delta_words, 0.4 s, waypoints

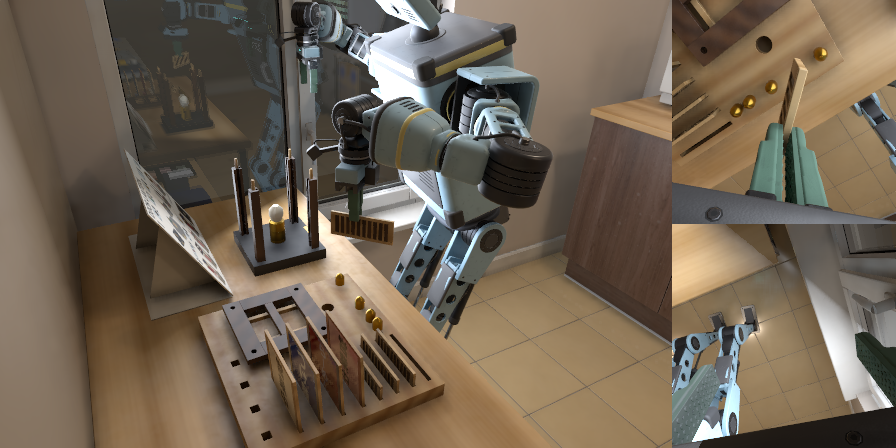R -92 411 1636, 0 100 0, -31 0 95, 110. L 34 503 933, 0 100 -1, 37 1 93, 5. Base. Camera 757, -1 49 87, 100 1 0

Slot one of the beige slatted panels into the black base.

R right 0 tipaway 0 L left 58 up 41 away 103 ccw 26 close 4 B500500500
